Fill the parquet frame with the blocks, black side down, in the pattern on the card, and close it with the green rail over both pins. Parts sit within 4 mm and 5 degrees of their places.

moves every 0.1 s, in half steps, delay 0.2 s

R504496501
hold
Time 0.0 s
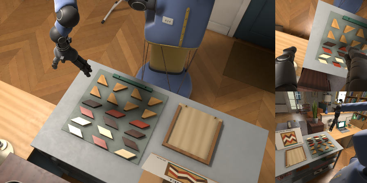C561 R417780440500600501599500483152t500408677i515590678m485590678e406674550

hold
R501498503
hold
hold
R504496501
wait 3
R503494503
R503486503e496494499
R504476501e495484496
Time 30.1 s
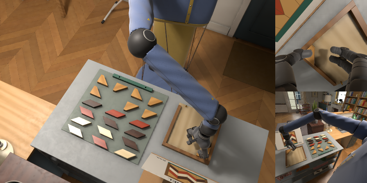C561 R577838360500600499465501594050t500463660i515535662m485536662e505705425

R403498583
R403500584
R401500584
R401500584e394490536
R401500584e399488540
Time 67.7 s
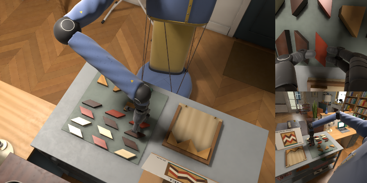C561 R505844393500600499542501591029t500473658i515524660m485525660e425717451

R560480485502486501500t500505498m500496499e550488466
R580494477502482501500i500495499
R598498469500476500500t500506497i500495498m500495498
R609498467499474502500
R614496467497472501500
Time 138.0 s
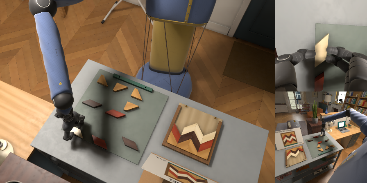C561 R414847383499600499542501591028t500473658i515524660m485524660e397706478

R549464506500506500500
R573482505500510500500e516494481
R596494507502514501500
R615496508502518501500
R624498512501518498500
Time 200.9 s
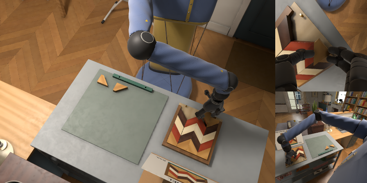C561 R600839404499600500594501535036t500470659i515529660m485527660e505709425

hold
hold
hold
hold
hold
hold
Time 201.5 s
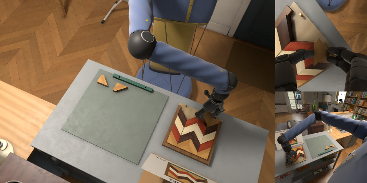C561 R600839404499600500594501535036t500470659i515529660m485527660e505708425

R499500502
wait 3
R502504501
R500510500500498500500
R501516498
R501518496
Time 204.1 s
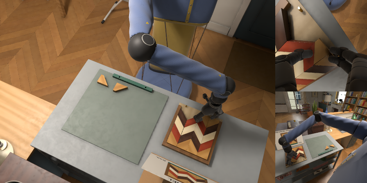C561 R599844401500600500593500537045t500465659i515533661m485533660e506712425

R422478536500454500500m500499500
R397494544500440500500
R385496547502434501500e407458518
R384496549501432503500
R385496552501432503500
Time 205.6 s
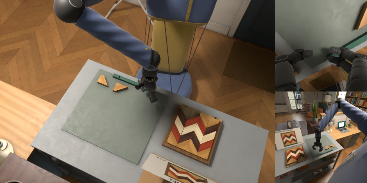C561 R514838437501600499449502586044t500466659i515533661m485532660e435681448

R386498550501432503500e405484585
R386496550501432503500e409486591
R391496548502434501500e414490595
R396498545502438501500e410504604
R402498543499442502500e406524616
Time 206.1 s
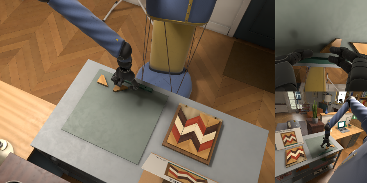C561 R482838451501600499407501537044t500466659i515533661m485532660e409676471

R407498541499444502500e410538620
R407502539501444503500e419544621
R409508540501446503500e426550624
R432510531501458503500e444550600
R458512520501472503500e466550564
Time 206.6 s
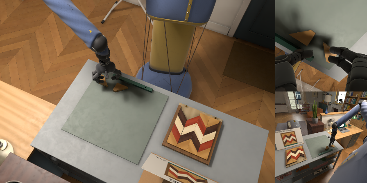C561 R454839462502600500402502482044t500466659i515533661m485532660e384682503

R482510508e483538532
R497504501499498502500e492526516
Re494514510
hold
hold
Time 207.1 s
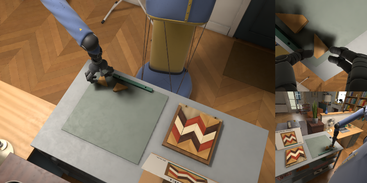C561 R445841466501600500406501465044t500466659i515533661m485532660e375693520

hold
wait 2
R504496500
hold
R504496501
hold
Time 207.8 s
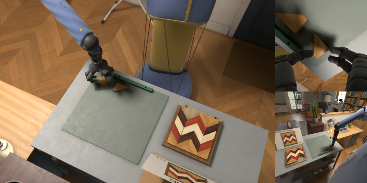C561 R445841466501600500406501465044t500466659i515533661m485532660e375693520

hold
R504510501e495524507
R506522502500498500500e492542510
R505526504e490548513
R505524504e494546510
R505514504e494530510
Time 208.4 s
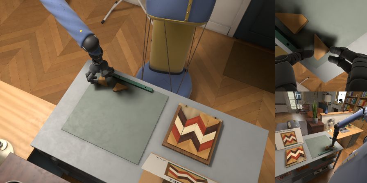C561 R446844466501600500406501465044t500466659i515533661m485532660e374697520

R504502501
hold
hold
Rt500506500i500495500m500495500
hold
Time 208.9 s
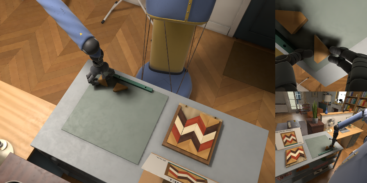C561 R446848466501600500406501465044t500466659i515533661m485532660e374703521

Rt500506500i500494500m500495500
Rt500501500i500498500m500495500
Rt500500499i500498499m500498499
Rt500503498i500496498m500497498
R504496501t500504498m500496498
R504478501t500503498m500497498e495510517
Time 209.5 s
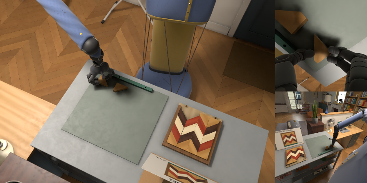C561 R446847466501600500406501465036t500470659i515529661m485528661e374703521

R506458500500502500500e491512529
R517452496500506500500t500504498e492510520
R532456489500510500500e504510489
R557476479502516501500e514508452
R581490469500524500500t500505498i500496498e530504417
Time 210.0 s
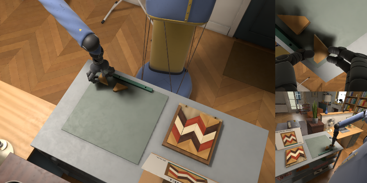C561 R448840465501600500406501467036t500469658i515529660m485528660e372705524

R601498462500532500500m500496498e549500386
R613498458500536500500t500506498i500495498e562504374
R618494456500538500500m500495499e567506378
R620496457500538500500e574506381
R620496457500538500500e578508389
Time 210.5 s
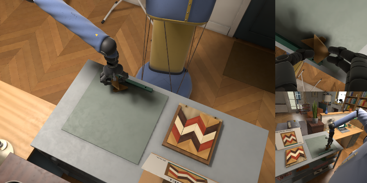C561 R470838456500600500400500491036t500470658i515529660m485528660e384705498

R621498455498540499500e586512394
R623498455498540499500e591510400
R621496455499538497500e593510410
R612496456499536497500
R605498462498534499500e590500430
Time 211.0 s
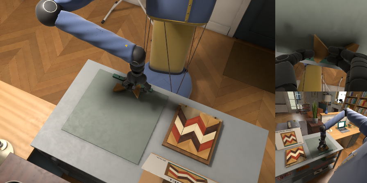C561 R504838443500600500404500529036t500470658i515529660m485527660e409707464

R605496462498534499500e597498433
R614496456498536499500e599512438
R621498455501540498500e604520442
R621498455500540500500e605520446
R621494453498538499500e604518453
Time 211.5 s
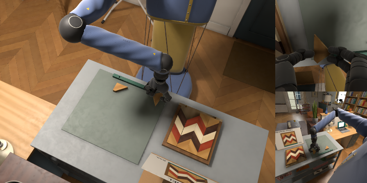C561 R534838431500600500420500560036t500470658i515529660m485527660e437708443

R623498455498538499500e607524458
R616500457498538499500e606514464
R608502460498536499500e609484469
R591500465496528499500e594480479
R568500475498520499500
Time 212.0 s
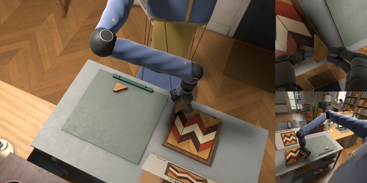C561 R567838418500600501448499585036t500470658i515529660m485527660e469712430

R543498484498514499500
R522498493498508499500
R511500498
R506500502
R503502503498500499500
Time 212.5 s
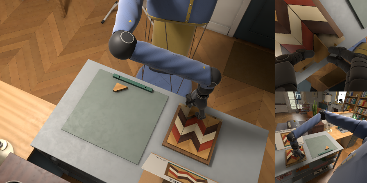C561 R583838411500600500465500594036t500470658i515529660m485527660e486710427

hold
hold
R502498501
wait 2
R499500502
hold
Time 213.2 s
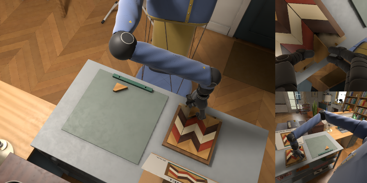C561 R584839411500600499465501594036t500470658i515529660m485527660e486711427

R501498503
hold
hold
R504504501
R504510501
R504516500
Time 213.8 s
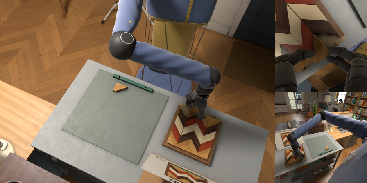C561 R583839411500600499465501594036t500470658i515529660m485527660e486711427

R503518497
R502516494
R502512494
R501508496
R501506498
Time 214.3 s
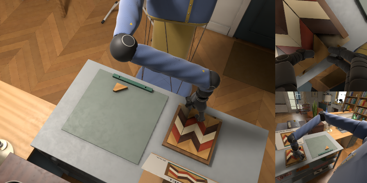C561 R584844410500600499465501594036t500470658i515529660m485527660e487714426

hold
R502498501
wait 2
Rt500503499i500497499m500497499
Rt500499500i500499500m500499500
Rt500498500i500502500m500502500
Rt500497500i500503500m500503500
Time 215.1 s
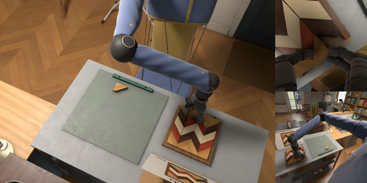C561 R583846409500600499465501594036t500470659i515529660m485527660e487716426

Rt500496500i500505500m500505500
Rt500498500i500503500m500504500
hold
hold
R499488502
R494470504
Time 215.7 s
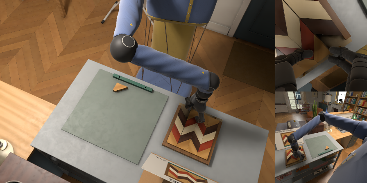C561 R583845409500600499465501594044t500466658i515533660m485532661e487715426

R478460513
R455466523
R426478531
R402490541e405484523
R392498546
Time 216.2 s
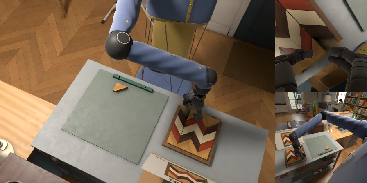C561 R578839411500600499465501594044t500466658i515533660m485532661e480711428

R389498547
R389502549
R389498547e396492547
R391498548e391490554
R391496548e392496561
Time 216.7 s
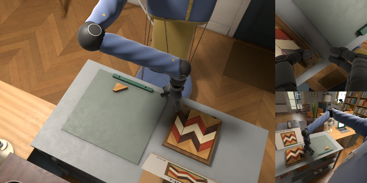C561 R548838423501600498465502594044t500466658i515533660m485532661e451708437

R389496547e395490566
R389500549
R388496544
R389500547
R389498547e403492595
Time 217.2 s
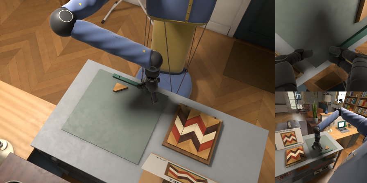C561 R516838437501600498465502594044t500466658i515533660m485532661e421705454

R389498549
R396500545502500501500
R404506542
R423510532e444506583
R451512522e466504553
